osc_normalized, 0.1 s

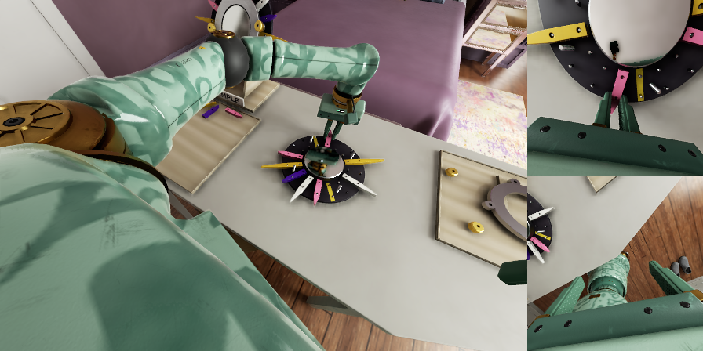R 383 -155 256, 0 0 -100, 0 -100 0, 110. L 635 231 27, -1 0 -100, -49 87 0, 13. Base. Head 48 57. Camera 192 52 455, 36 40 -84, 74 -67 0

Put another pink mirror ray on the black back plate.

[0.000, 0.000, 0.000, 0.000, 0.000, 0.000, -1.00, -0.001, -0.001, -0.009, 0.000, 0.000, 0.000, 1.00, 0.000, 0.000, 0.000, 0.000, 0.000]
